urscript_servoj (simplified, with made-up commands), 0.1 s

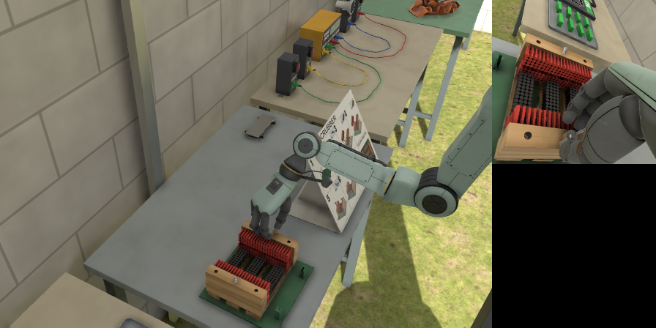R joints -29 8 94 32 -83 -60, 436 333 949, -1 0 -100, 0 100 0, 24, tips 17 34 149, 30 76 150, 9 78 150, -14 48 80. Torso joints 834. Base. Camera -283 936 1942, 63 -45 -63, -57 -82 1
servoj([-0.5093, 0.1321, 1.6322, 0.5617, -1.4467, -1.0428])
rq_move(202)
set_thumb([0.017, 0.034, 0.149])
set_index([0.030, 0.076, 0.150])
set_middle([0.009, 0.078, 0.150])
set_ring([-0.014, 0.048, 0.080])
set_torso([0.834])
set_base([0.000, 0.000, 0.0000])

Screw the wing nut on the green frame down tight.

servoj([-0.5293, 0.0846, 1.6894, 0.4980, -1.3555, -0.8828])
rq_move(210)
set_thumb([0.020, 0.037, 0.149])
set_middle([0.008, 0.075, 0.149])
set_ring([-0.014, 0.048, 0.079])
set_base([0.000, 0.000, 0.0005])
